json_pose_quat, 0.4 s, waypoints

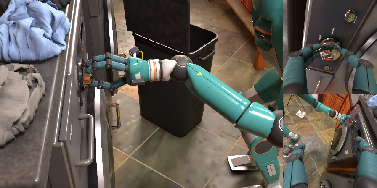R 499 -170 1037, 3 84 -55, 90 22 37, 126, tips 0 -75 146, 12 74 147, -12 74 147. L 724 273 887, 100 1 0, 0 -28 -96, 52, tips 0 37 145, 12 -31 146, -12 -33 147. Camera 665 1019 1385, -7 -79 -61, -99 10 -2
{"right": {"position": [0.499, -0.170, 1.037], "rotation": [0.243, -0.475, -0.741, -0.408], "gripper": 0.126, "thumb": [0.000, -0.075, 0.146], "index": [0.012, 0.074, 0.147], "middle": [-0.012, 0.074, 0.147]}, "left": {"position": [0.724, 0.273, 0.887], "rotation": [0.425, -0.568, 0.423, -0.563], "gripper": 0.052, "thumb": [0.000, 0.037, 0.145], "index": [0.012, -0.031, 0.146], "middle": [-0.012, -0.033, 0.147]}}

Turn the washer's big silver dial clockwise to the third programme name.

{"left": {"position": [0.724, 0.274, 0.888], "rotation": [0.612, -0.359, 0.609, -0.355], "gripper": 0.037, "thumb": [0.000, 0.022, 0.142], "index": [0.012, -0.018, 0.144], "middle": [-0.012, -0.018, 0.144]}}
